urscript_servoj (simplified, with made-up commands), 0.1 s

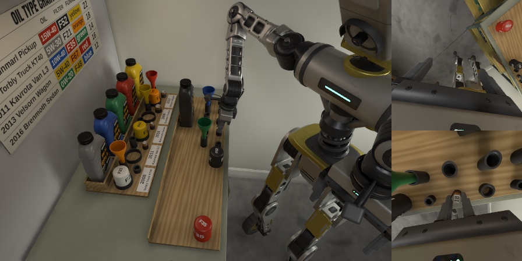R joints 55 99 -111 138 -148 52 98, 191 -370 49, 14 -10 -98, -57 -82 0, 22. L joints 107 59 -82 124 -69 104 -112, 333 216 354, 0 0 -100, 0 -100 0, 110. Torso joints 480. Base. Camera 690 278 812, -36 -62 -69, -86 50 0
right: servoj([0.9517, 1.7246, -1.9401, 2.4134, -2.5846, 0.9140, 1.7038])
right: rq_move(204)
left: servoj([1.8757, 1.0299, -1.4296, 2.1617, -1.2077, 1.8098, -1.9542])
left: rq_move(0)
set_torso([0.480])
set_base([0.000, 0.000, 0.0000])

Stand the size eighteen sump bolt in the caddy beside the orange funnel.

right: servoj([0.9747, 1.6937, -1.9375, 2.4113, -2.5351, 0.9880, 2.0045])
right: rq_move(255)
set_base([0.000, 0.000, -0.0003])
